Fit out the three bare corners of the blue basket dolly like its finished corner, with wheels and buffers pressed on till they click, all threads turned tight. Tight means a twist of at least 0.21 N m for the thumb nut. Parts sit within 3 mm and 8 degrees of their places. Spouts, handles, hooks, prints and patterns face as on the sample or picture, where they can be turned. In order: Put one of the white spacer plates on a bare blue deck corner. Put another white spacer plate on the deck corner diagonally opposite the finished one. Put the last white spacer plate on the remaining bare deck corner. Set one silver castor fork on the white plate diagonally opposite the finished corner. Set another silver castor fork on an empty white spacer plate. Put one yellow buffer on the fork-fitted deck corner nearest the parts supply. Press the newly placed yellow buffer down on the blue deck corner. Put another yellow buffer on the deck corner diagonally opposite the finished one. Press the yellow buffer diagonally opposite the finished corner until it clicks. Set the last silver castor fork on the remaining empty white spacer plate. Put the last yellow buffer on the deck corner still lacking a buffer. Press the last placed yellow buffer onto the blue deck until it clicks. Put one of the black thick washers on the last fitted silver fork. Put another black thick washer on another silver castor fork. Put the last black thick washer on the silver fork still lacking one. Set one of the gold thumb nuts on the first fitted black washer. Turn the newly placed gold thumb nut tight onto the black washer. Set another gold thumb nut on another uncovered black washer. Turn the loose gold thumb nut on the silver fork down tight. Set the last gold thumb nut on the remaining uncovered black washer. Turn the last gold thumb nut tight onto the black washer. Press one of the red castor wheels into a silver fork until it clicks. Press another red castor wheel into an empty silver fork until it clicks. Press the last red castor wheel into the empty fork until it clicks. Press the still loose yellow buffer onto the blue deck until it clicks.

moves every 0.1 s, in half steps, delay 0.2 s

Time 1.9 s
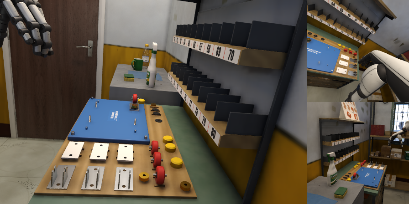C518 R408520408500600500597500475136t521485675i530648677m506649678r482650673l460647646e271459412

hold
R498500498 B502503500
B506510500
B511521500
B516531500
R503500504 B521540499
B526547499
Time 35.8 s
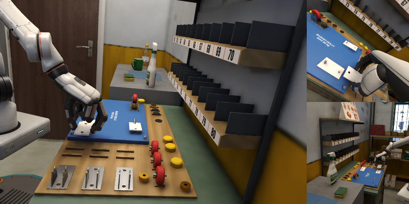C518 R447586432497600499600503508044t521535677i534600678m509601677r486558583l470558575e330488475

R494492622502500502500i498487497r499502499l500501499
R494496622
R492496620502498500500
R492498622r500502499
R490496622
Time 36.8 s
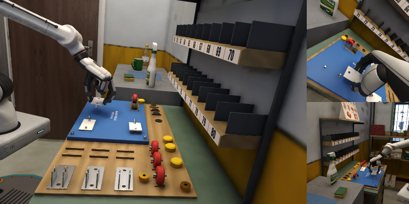C518 R444583494496600497600504508044t521535677i534600678m509601677r486561580l469560572e316491463

R481516554504500497500
R488516529
R495514509
R498508502
R500502500
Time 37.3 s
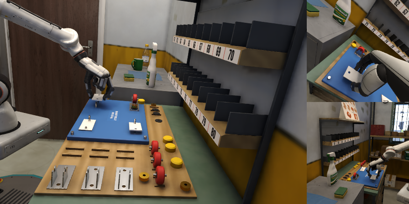C518 R439586513501600498600499509044t521535677i534600678m509601677r486561580l469560572e320490457

hold
R500500498
hold
hold
hold
R494498497500502498500
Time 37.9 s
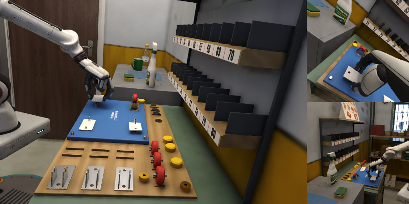C518 R439587514500600499600500509044t521535677i534600678m509601677r486561580l469560572e320490458

R488498496502504498500
R488504496
R494512499
R498514500
R500510500
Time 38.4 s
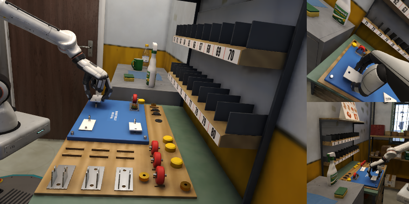C518 R437588514501600500600499507044t521535677i534600678m509601677r486561580l469560572e319491456

R500506498
R500506498
hold
hold
hold
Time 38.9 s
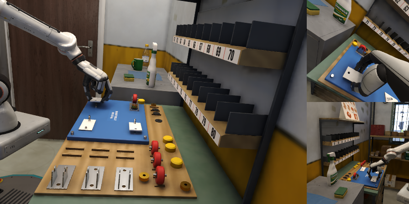C518 R437589514501600500600499507044t522535677i534600678m509601677r486561580l469560572e319491457

R498494498
R498488498
R500488498
R500490500
R500492500
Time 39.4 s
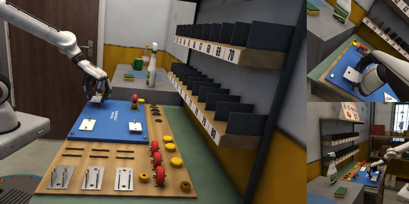C518 R437588514501600500600499507044t522535677i534600678m509601677r486561580l469560572e319491456

hold
R500498498
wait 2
R500504498
R500510498
R500512498
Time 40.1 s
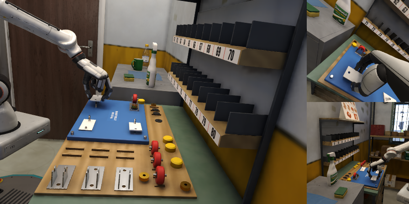C518 R437587514501600500600499507044t522535677i534600678m509601677r486561579l469560572e318491456

R500508498
R500504498502500498500
R500504498
hold
hold
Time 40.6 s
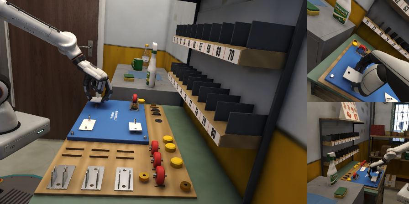C518 R437589514502600501600498507044t522535677i534600678m509601677r486561580l469560572e319491457

hold
R498494498
R498488498
R500488498
R500490500
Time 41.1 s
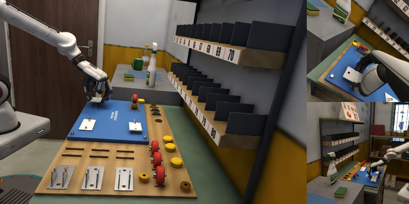C518 R437589514502600501600498507044t522535677i534600678m509601677r486561580l469560572e319491456

R500492500
hold
hold
hold
R498504500
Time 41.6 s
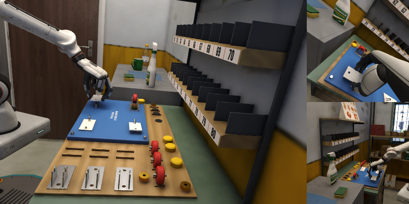C518 R437587514502600501600498507044t522535677i534600678m509601677r486561580l469560572e318491456

R496508499
R496510499
R498508500
R500506500t501522494
hold
hold
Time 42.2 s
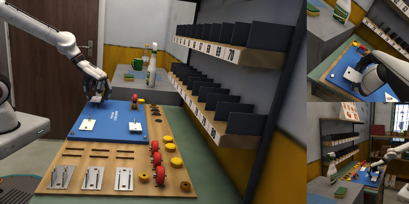C518 R437589514502600501600498507044t522535677i534600678m509601677r486561580l469560572e318491456

hold
R498510498
R498516498
R498518498500500502500
R498516498
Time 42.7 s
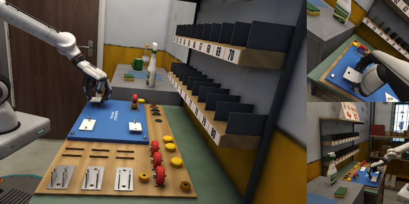C518 R437589514502600501600498507044t521535676i534600678m509601677r486561580l469560572e319491456

hold
R498512498
Rt502514497m500496499
Rt501506499i500497500m500497500
Rt500504500m500497500
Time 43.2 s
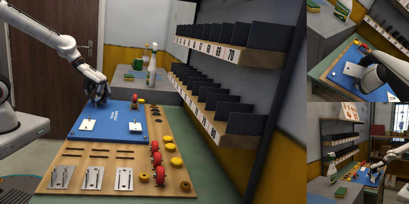C518 R437593514501600501600499507014t522554672i532588675m508591675r486561580l469560572e320490457

Rt498484506i501507503m501504503r500496514l501496512
R500496498t498488506i501504503m501506503
R500488498t499492504i501502502
R502480498t500503501i501496501
R514482500502500500500t500506500i500495500r500500501
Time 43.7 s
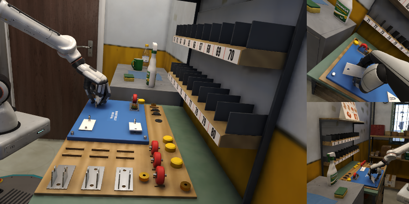C518 R437592514501600501600499507024t521547676i533591678m509594678r486557592l469556583e320490457

R520490501504500501500t500505500i500494500
Rt500505500i500493500
R502498498t500504500i500494500
Rt500504500i500494500
Rt500504500i500493499
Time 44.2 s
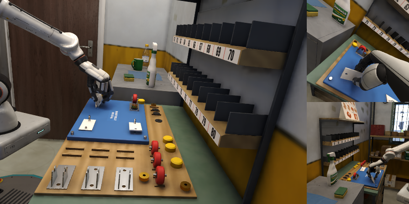C518 R440589514501600502600499507014t521554677i534584679m509595678r486557594l469556584e321490458

Rt500502500i500493499
R500496500t501507497i499496498m500497499r500500499l501500499
R504486501t502516494i498494497m499493498r500500496l501501496
R510482499499500504500t503523491i497491496m499490497
R522484501499500508500t503519492r500500496l501501496
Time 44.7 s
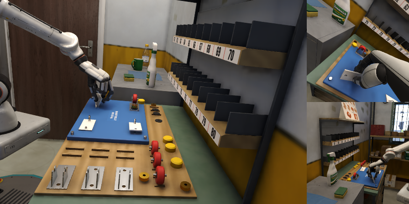C518 R440589514501600502600499507006t521558676i534577678m509593677r486557593l470556584e320490458

R532494502500500514500i497489496r500500496l501501497
R544498504499500520500i497488495r500501496l501501497
R546504502499500524500r500501496l500501497
R544504502499500522500r500501496l500501497
R534506501498500516500
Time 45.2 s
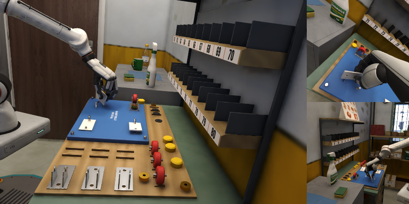C518 R446586515491600502599509507001t521561675i533578678m508589676r486557587l470557578e330488464

R518512500t504518494r500501496l500501497
R506516499500500502500
R500512498
R498506498r499502498l500500499
R496506497
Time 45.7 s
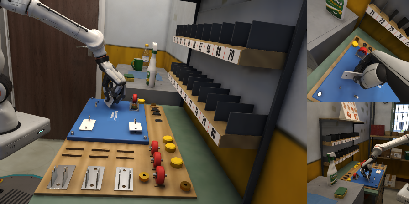C518 R453590515477597501597522507001t521561675i533578678m508589676r486559581l469559574e344487470

hold
R498506498
hold
hold
hold
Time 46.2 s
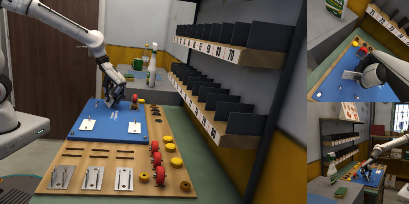C518 R453590515478598501597522507001t521561675i533578678m508589676r486560580l469559573e344487470

R498506498500500498500t502510497i499493498m500497499
R500508498501500496500t500501500i500499500m500499500
R500508498501500494500t500499500i500501500m500501500
R500508498501500494500t500498500i499501500m500501500
R502506498501500494500t500498499i499502499m500502499
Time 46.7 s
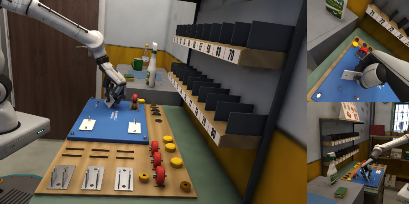C518 R454590515479598501598521507002t521561676i534579678m509589677r486560580l469559573e344487470

R502504498501502492500t500498500m500503500
R502504498501500492500t501487500i500510499m500509500r500498503l500499502
R502502498501500494500t501477500i500517499m500514501r500497509l500499505
R504502499501500494500t501472500i501521500m500518501r500500507l501498505
R504500499501500492500t500482500i501514500m500513501r500499504l501498507
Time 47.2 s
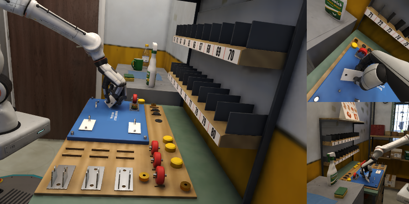C518 R455592516485599501599515507013t520554676i533584678m509594676r486560580l469559573e342487470

R504500499501500492500t500493501i501505501m500506501r500500503l501498505
R504500499501500494500l500500504
Rm500499500r500500503l501500503
Rm500499500r500500503
Rr500500503
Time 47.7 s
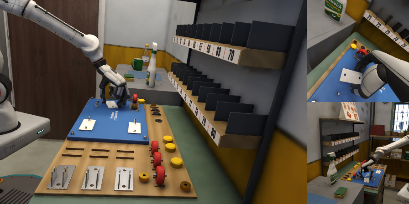C518 R457592516491600502599509508057t521529677i534603678m509611678r486558590l469556582e341487469

Rr500500503l500499501
R498498498t500498500i500502500m500502500
R498490498
R498480498t500499500m500501500l501500500
R500468498m500499500
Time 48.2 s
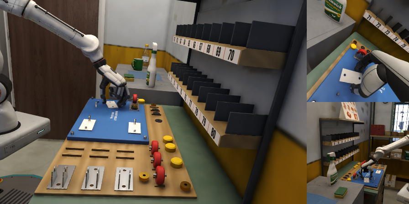C518 R457592516491600502599509508057t521529677i534603678m509611678r486558594l469555585e341487469

R500462498m500497500
R498468500m500496500
R498480500m500495500
R498490498m500496500
hold
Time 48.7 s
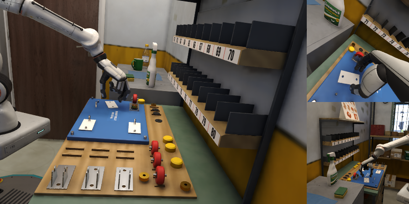C518 R457584516491600502599509507057t521528677i534605678m509609678r486558594l470555585e338487468

R500498498
hold
hold
hold
Rt500499500i499502500m500499500
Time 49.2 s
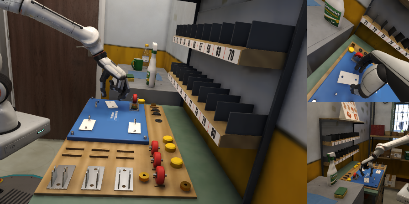C518 R457584515491600502599509508056t521528677i534605678m509606678r486558594l470555585e338487468

Rt500490502i497513503m499487495
Rt500474502i494527502m498468471
Rt501465500i491535499m500460444
Rt501468496i492529495m502473438
Ri494516496m502490461
hold
Rm500500496
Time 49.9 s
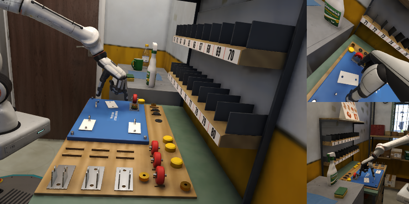C518 R457584515491600502599509507089t522493677i525643678m508563622r486558594l470555585e338487468

hold
Rt499509502i499491502
Rt499514502i499486502
R498496500t500517501i500483501
R498494500t500512500i500488500
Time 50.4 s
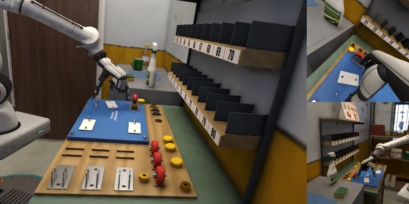C518 R457584515491600502599509508092t521489676i521643677m509562606r486558594l470555585e338487468

R498492498500500498500t500511500i500489500
R500492498t500512500i500487500
R498494500500498498500t500513500i500488500
R498496500500496498500t500511500i500488496
R498498500500496498500t500509496i500488487
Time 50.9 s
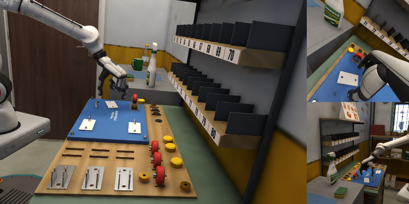C518 R457582516492600502599508508058t521511677i521620678m509562606r486558594l470555585e337487468

R498500500498496498500t500509490i500493491
R498504500498494498500t500508487i500496491
R498506500500492498500t500501498i500499496
R498508500500492498500t500501496
R498510502501492496500t502510490i502491492
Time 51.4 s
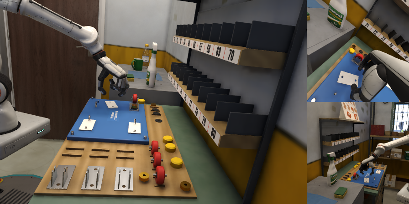C518 R457583516494600501599506513035t521527666i522605665m509562606r486558594l470555585e337487467

R498512502501490496500t502506489i502497494
R498514502501488496500t499498499i499502502
R498516500501488494500
R498514502501488494500
R496514501501488494500
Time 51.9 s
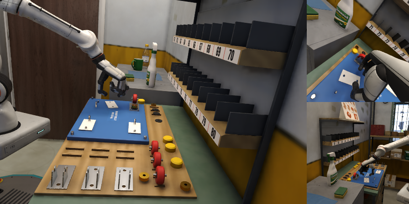C518 R457587517497600500597503522031t522530660i522603662m509562606r486558594l470555585e336487467

R496514501501488496500
R498512500503490496500
R498512500503492496500
R498510500501492496500
R498508500500494498500
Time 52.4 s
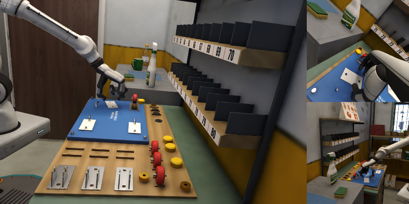C518 R456591517501600501595499532035t521527662i522605664m509562606r486558594l470555585e336487467

R498510500500496498500
R498508500500496498500
R498506500
R498506500502498500500
hold
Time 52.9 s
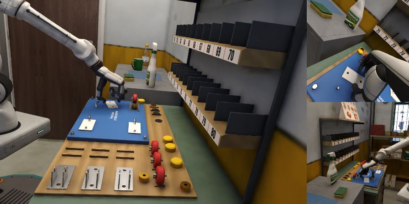C518 R456593518503600500593497537035t521527662i522605664m509562606r486558594l470555585e336487468

R500502500
hold
R498500498
R498500498
hold
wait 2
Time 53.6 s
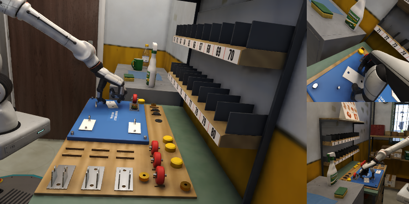C518 R456595518503600501592497538035t521527662i522605664m509562606r486558594l470555585e337487468

R498506498500500498500
R498514498
R498514498
R498510498
R498508498
R498508500t501500500
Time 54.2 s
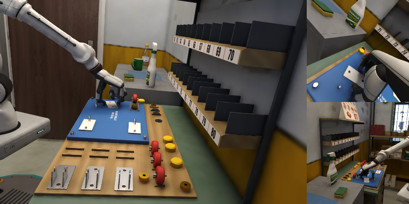C518 R456597518504600501592496538034t521528662i522605664m509562606r486558594l470555585e338487468

R500508500500500500500
hold
hold
R498510500t502502497i501498495
R500514500t502505494i501496492
R500516500i501496494
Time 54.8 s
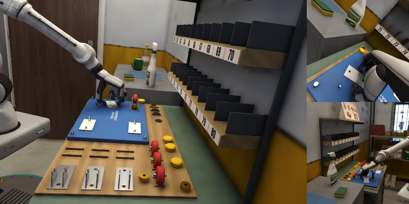C518 R456597518503600501592497538033t521529661i522605664m509562606r486558594l470555585e338487468

R500512500i501496497
R500508500t501502500i500500499
Rt501502500i500501500
R498506498t501503500
Rt501505500
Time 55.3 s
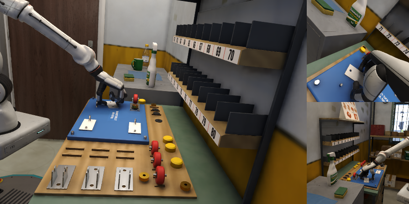C518 R456599518503600501592497538027t523533654i523600656m509562606r486558594l470555585e339487469

Rt501506500
R500502500
R500500500t500499501
R500498500t500502500i500496499m500500498r500500499l500500499
R500492498i500495498m500500496r500500496l500501497
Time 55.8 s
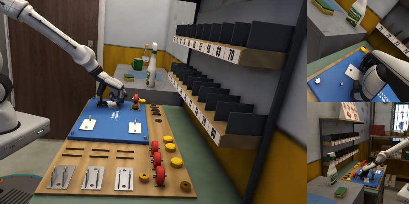C518 R456599518503600501592497538024t524536654i523602656m509562606r486558594l470555585e339487469

R498486498i501496499m500499495l500500496
R500482498t501504499i501496499m500500495r500500496l501501496
R500484500m500500496r500500496l501501497
R500490500t500505498i500495499m500500496r500501496l500501497
Rt500506498i500494499m500500496r500501496l500501497
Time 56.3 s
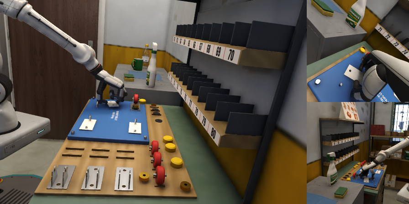C518 R456597518503600501592496538024t524536655i524600656m509562601r486557590l470556581e338487468

R498498498t500507498m500501496r500501497l500501497
R498498498i501493498m500501497r500501497
Rt500508497i501492497m500501497r499501497l500501498
hold
R498496498t501509497i502490497m500501497r500501497l500501498
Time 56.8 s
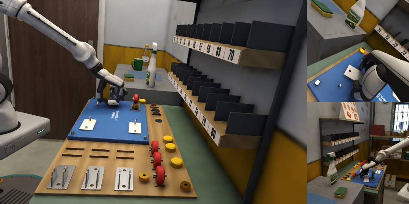C518 R456596518503600501592496538024t524536655i523600657m509563594r486559584l469558576e337487468

R498490498
R494480497502502500500
R479472493504510501500m500500498r499502498l500500499
R461470489508518501500
R446472485512526502500
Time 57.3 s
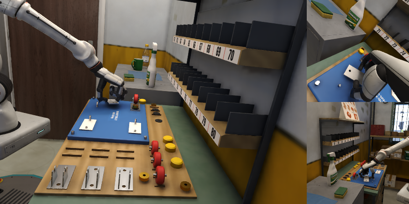C518 R456594518503600502593496537024t524536655i524600657m509564591r486560581l469559574e336487468

R440476482514528504500
R446488483514526504500
R458502484510520501500
R475510491504510501500
R488512496502504502500
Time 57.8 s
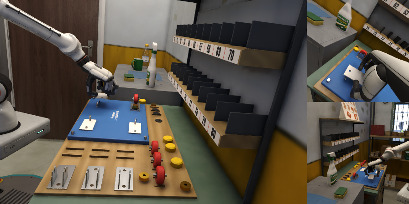C518 R443587515504599512599494515024t524536655i524600657m509564589r485561580l468559573e318490460

R496510497
hold
hold
R500500500
hold
